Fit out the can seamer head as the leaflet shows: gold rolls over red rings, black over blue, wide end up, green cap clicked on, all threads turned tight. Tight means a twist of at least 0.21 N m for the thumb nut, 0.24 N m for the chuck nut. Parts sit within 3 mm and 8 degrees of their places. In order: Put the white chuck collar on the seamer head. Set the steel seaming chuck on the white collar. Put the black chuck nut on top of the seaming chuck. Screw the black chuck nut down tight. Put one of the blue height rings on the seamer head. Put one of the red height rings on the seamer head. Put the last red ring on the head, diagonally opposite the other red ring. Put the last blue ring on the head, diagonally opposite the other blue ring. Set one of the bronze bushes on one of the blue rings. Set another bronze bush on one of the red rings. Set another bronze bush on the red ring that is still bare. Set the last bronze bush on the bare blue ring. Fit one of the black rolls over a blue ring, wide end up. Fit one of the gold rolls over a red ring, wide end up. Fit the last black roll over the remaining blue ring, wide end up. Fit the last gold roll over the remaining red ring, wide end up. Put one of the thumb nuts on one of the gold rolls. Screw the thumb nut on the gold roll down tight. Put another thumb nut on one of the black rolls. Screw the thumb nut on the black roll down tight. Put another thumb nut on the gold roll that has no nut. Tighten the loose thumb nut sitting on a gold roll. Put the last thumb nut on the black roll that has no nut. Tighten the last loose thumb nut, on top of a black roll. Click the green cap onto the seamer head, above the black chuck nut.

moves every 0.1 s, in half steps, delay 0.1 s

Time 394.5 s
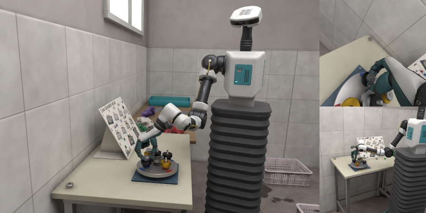C511 R488606503500600500400500493022t515528624i524566625m506565625r490543556l478542551e554579571

R503496500500502500500
hold
hold
Rt504510498
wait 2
Rt504520494i498489497m500490496r500500501l501500501
Rt505533486i497482494m500483493
R501496502500518500500t506538482i497479492m500481491
R501496502500548500500m500480491
R501494502500570500500t507537483m499481491r500501499l500500499
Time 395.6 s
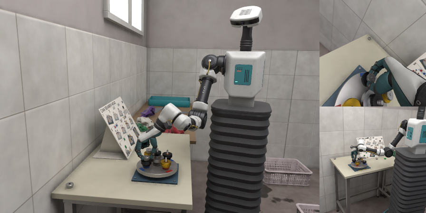C511 R488606503500600500400500498021t514529624i524565625m506565625r490543557l478542552e554579570

R501494502501578502500t509535485i496482494m498481492
R503496503501580502500t510532487i496484495m498483493
R504496505500580500500t512529489i497487496m499485494
R504494505500566500500t514526491i498488496m499486494
Rt514522493i498488496m499489495
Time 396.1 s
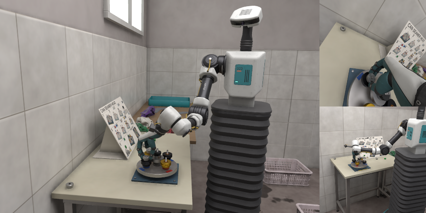C511 R488606503500600500419500559020t509529623i524564625m506564625r490543556l478542551e552569555

R502494499502512499500t508511497i498494498m500494498
Rt500501500i499500500m501500500
Rt497499500i499502500m500502500
Rt498497500i500504500m500503500
R504496502t501495500i500506500m500505500r500499502l500499501
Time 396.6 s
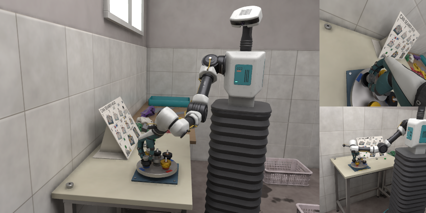C511 R487606503500600501429500570024t509527624i524566626m507566626r490543556l478542551e550565552

Rt505496500r500500504l501497503
Rt505498500i500502500m500502500r500499504l500499504
Rt504501501i500499500r500497504l500499503
R501496502498474501500r500497504l500501504
R501498502498430501500t502501500r500499504l501499504
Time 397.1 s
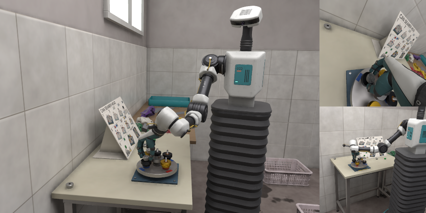C511 R488606503500600501429500571033t513523624i524571626m507570626r490542560l478540555e550565552

R504498502500396500500r500501504l501499504
R503496503500382500500r500500502
R503494503498406501500t500505500i500494500m500494500r500500502
R504496502498448501500t500504500
Rt500504500i500494500m500494500
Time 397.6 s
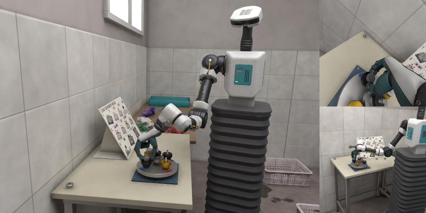C511 R487606503500600500400500497027t515526624i524567626m507567626r490540566l479539559e554579570

R503498497t500506499i499496499m500497499
Rt502519494i498489496m499491496r500500498l500501498
Rt504532487i497483494m499485493r500500497l501500497
R503496500500518500500t504536484i498481493m499483492l501500497
R501496502500546500500i497480493r500500497l501500497
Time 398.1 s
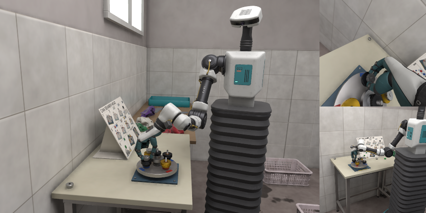C511 R488606503500600500400500495021t515529624i524565625m506564625r490540564l479539557e554579570

R500496500500570500500t504534485r500500497
R501496502500580500500t506532487i496482494l500500498
R503496503501580502500t509530488i497485494m500485493r500500497l500500498
R504496505503580500500t513527491i498488496m500486495l500500498
R505496506502564499500t517523492i498490496m500487495r500501497l500501498
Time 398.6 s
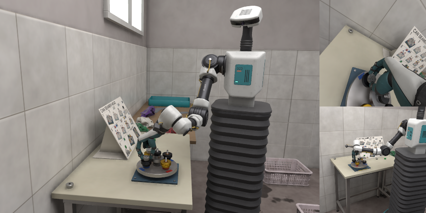C511 R487606502500600499412500547019t505530623i524562625m506566625r490540560l479539554e553571558

R506494508502534499500t519521494i498492498m499488496l500501498
R505496506500512500500t519520495i497492498m498487495r500501498
Rt517519495i497490497m499491496l500501499
R499496498t516518495m500493497r499501499
Rt515516495i497490497m500494498l500501499
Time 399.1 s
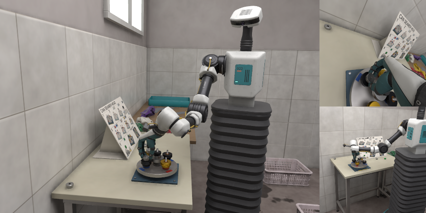C511 R488606503499600500429499570019t509529624i525565626m506563625r490541557l478541551e551566552

Ri497490497r499501499
Rt512513497i498492498m500495498
Rt504504499i500497499m500498499
Rt500499500i500501500m500501500r500500501l500500501
Rt500497500i500503500m500503500
R502496499t501495500i500505500m500505500
Rt505496501i500505500m500506500r500500503l500500502
Rt506498501i499503500r500499504l501498505
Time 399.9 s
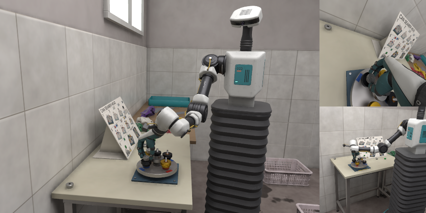C511 R487606503499600500429499570027t508525624i525567626m506567625r490542557l478542552e550565552

Rm500501500r500499503l501499503
R504496502500492500500t503501500r501497504l501498505
R503498500499454498500i500499500r501498503
R503498500499410498500r500499503
R503498503500386500500l500500502
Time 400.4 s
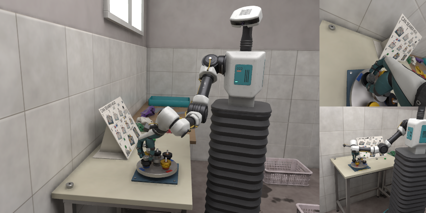C511 R487606503500600500421500561031t514524624i524570626m506570625r491539563l479539558e551568554

R504494505500388503500t501505500i500494500m500496500r500501503
R503494503500428503500r500501502
R503496500498470501500i500494500m500496500
Rt500499500i500499499m500495500
Rt500508498i499494498m500497499
